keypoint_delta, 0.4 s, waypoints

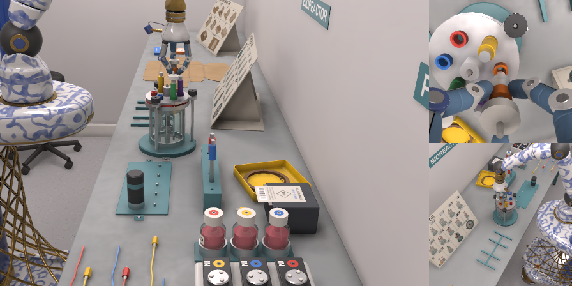R -111 421 1490, -1 100 -1, 75 2 66, 16, tips 0 -17 146, 15 8 146, -13 7 146. Base. Camera 668, 1 41 91, 100 -3 0

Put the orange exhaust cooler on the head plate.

R502510500507500510485500490t500515492i481489489m520490488 B500500500
